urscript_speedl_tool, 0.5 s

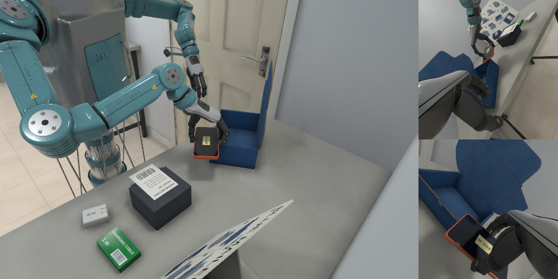R 6 439 620, -1 100 0, 100 1 -1, 67, tips 15 6 125, 21 87 126, 4 88 125. L -34 429 927, 12 99 -6, -40 11 91, 52, tips 15 -14 124, 21 -80 126, 4 -81 125. Base. Camera 555, 2 58 82, 100 -3 0

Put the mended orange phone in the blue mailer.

speedl(in_tool([0.212, 0.170, 0.000, 0.00, 0.00, 0.30]), a=5) # right
rq_move(117) # right
set_thumb([0.000, 0.000, 0.000]) # right
set_index([0.000, 0.000, 0.000]) # right
set_middle([0.000, 0.000, 0.000]) # right
speedl(in_tool([0.000, 0.000, 0.000, 0.00, 0.00, 0.00]), a=5) # left
rq_move(118) # left
set_thumb([0.000, 0.000, 0.000]) # left
set_index([0.000, 0.000, 0.000]) # left
set_middle([0.000, 0.000, 0.000]) # left
set_base([0.000, 0.000, 0.000])
